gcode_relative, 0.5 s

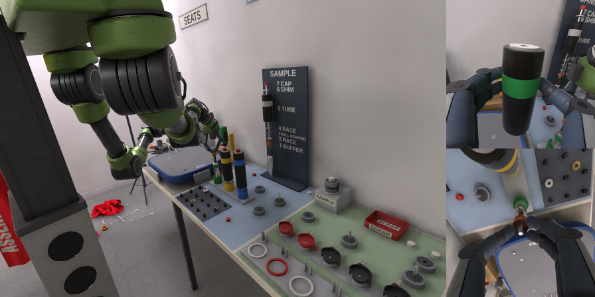R 600 249 206, 0 0 -100, -94 34 0, 15, tips 0 -16 146, 12 16 147, -12 15 147. L 605 401 319, 93 -38 0, -38 -93 0, 41, tips 0 29 145, 12 -29 146, -12 -29 146. Base. Camera -128 -654 624, 62 71 -34, 72 -69 -12

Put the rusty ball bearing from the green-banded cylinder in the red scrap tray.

T1 G91 G1 X-0.4 Y0.3 Z0.1 A0.0 B0.0 C0.0 S0.0
T1 M100 (thumb) 0.0 5.8 -1.5
T1 M100 (index) 0.0 -5.5 -1.4
T1 M100 (middle) 0.0 -6.0 -1.1
T2 G91 G1 X0.0 Y0.0 Z0.0 A0.0 B0.0 C0.0 S26.7
